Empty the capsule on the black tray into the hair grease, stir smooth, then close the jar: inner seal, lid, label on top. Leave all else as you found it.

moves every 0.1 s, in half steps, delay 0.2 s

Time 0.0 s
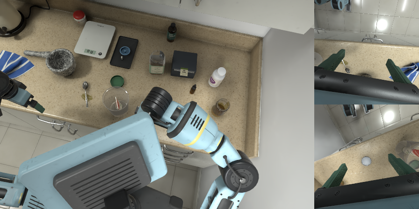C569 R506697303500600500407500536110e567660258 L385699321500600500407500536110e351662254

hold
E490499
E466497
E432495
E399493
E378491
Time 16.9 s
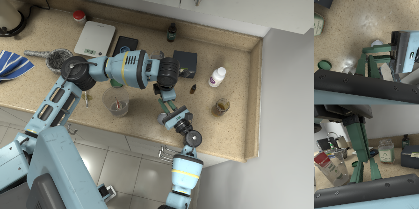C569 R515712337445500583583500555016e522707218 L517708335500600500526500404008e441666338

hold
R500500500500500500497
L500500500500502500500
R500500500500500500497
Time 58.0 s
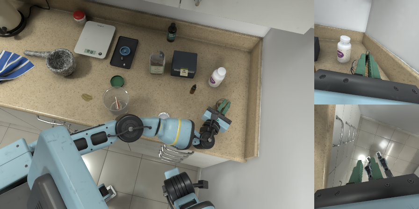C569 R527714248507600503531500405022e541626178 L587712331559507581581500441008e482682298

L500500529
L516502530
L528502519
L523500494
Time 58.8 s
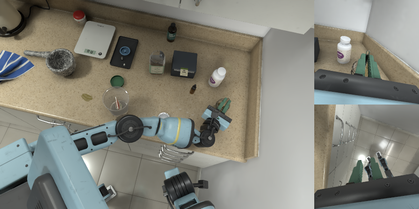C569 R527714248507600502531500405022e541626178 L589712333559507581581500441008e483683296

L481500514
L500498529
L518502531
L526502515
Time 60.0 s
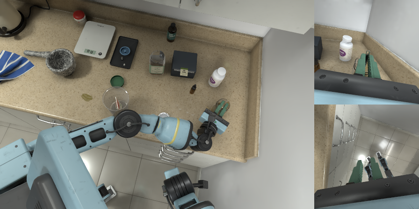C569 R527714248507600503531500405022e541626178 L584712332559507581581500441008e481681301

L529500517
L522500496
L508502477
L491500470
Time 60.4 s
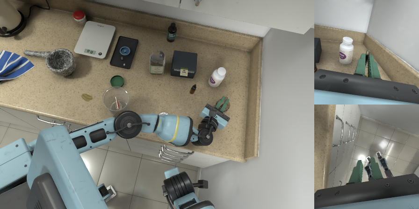C569 R527714248507600502531500405022e541626178 L588711337558507581581500441008e483684296

L477498473e491476528
L473498494
L481500514
L500500529
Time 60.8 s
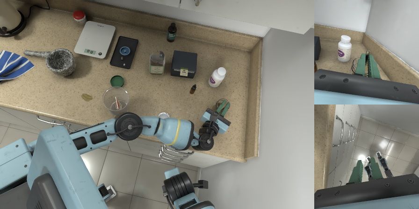C569 R527714248507600503531500405022e541626178 L586711331559507581581500441008e481680300

L518500531
L525502517
L524502497
L508500477
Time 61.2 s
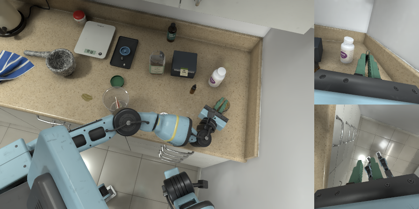C569 R527714248507600502531500405022e541626178 L587711337558507581581500441008e482682298

L491500467
L478498476
L473498494
L484498513
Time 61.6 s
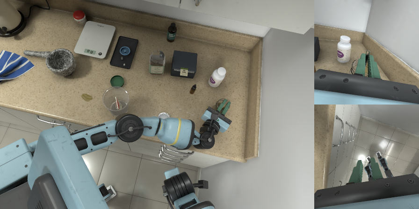C569 R527714248507600503531500405022e541626178 L587712332559507581581500441008e482681298

L500502529
L517502528
L528500519
L522500496
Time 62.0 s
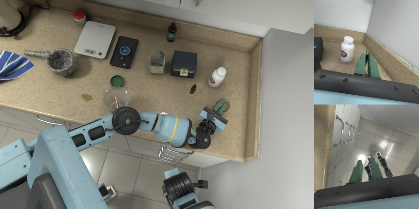C569 R527714248507600502531500405022e541626178 L586712336559507581581500441008e481682300

L508500477
L492500468
L477498473
L473500494e486478532
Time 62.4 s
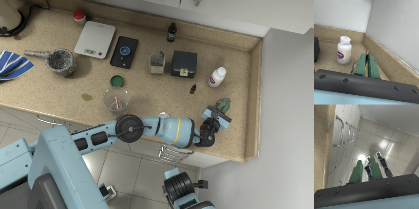C569 R527714248507600502531500405022e541626178 L589712333559507581581500441008e483683296

L481500514
L500498529
L518502531
L527500518
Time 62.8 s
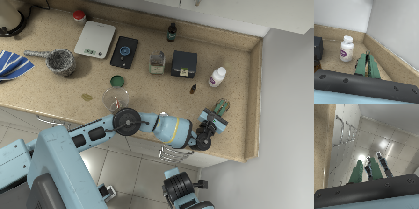C569 R527714248507600502531500405022e541626178 L584711333559507581581500441008e481680301

L525502495
L508500477
L491500467
L477496477
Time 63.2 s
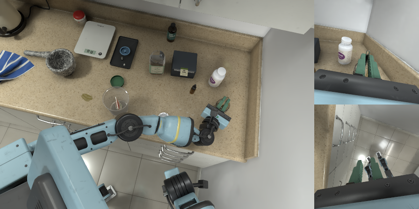C569 R527714248507600502531500405022e541626178 L589712335559507581581500441008e483683295

L471500493
L483500515
L498500528
L503500521
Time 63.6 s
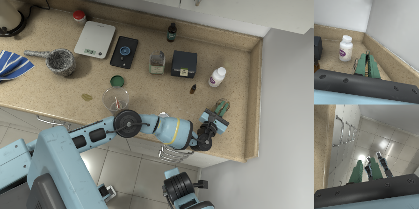C569 R527714248507600503531500405022e541626178 L584711332559507581581500441008e481680301

L502500508
hold
hold
hold
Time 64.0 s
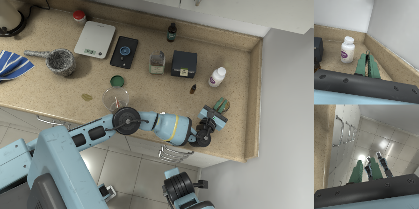C569 R527714248507600502531500405022e541626178 L585711335559507581581500441008e481681301

hold
hold
hold
L514500507
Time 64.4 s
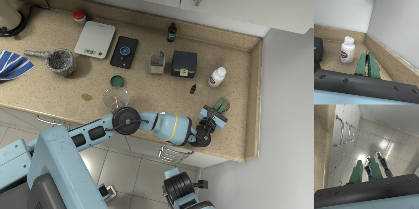C569 R527714248507600502531500405022e541626178 L585711335559507581581500441008e481681301

L526500512
L510502499
L488500482
L475498476
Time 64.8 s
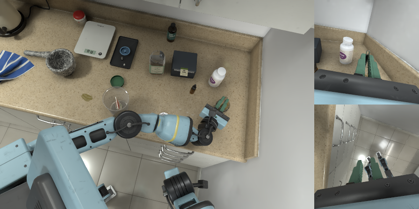C569 R527714248507600502531500405022e541626178 L588711337558507581581500441008e482683298

L477498480
L495500497
L512500518
L520502528
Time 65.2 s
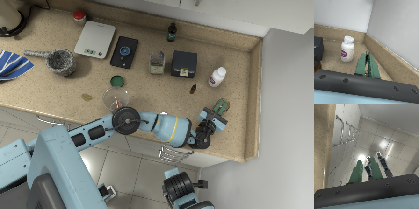C569 R527714248507600503531500405022e541626178 L584711332559507581581500441008e480680302

L517500525
L503500502
L489500481e496484509
L483500472
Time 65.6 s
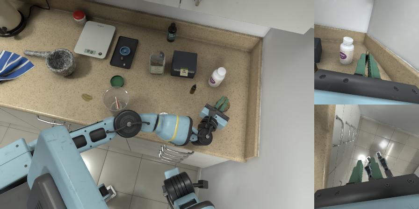C569 R527714248507600502531500405022e541626178 L587711337559507581581500441008e482683299

L485498476
L500500493
L516500516
L525502524
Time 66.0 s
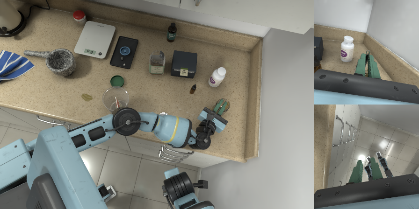C569 R527714248507600502531500405022e541626178 L584711332559507581581500441008e481680301

L523502520
L507498500
L490500479
L484498470
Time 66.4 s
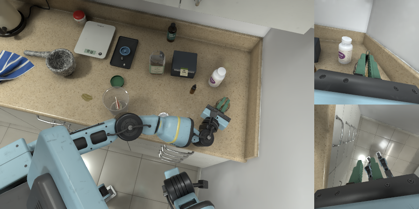C569 R527714248507600502531500405022e541626178 L588712335559507581581500441008e483683296

L486500474
L502500494
L516500516
L522500524
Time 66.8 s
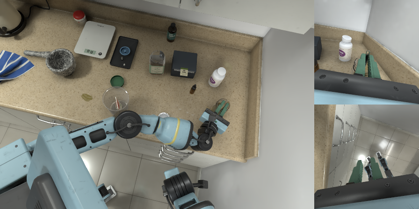C569 R527714248507600503531500405022e541626178 L586712331559507581581500441008e482681298

L519500522
L504502505
L488500482
L479498474
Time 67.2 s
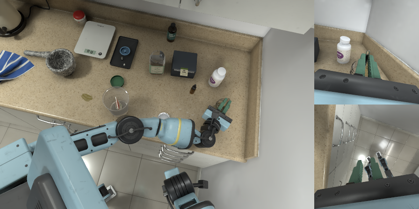C569 R527714248507600502531500405022e541626178 L590712335558507581581500441008e484684294

L479498477
L495500497
L511500519
L516500530
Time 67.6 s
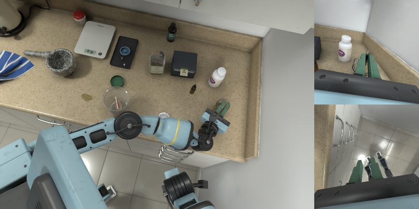C569 R527714248507600503531500405022e541626178 L586711331559507581581500441008e482682298

L514500526
L500500507
L483500486
L475498476e489474531
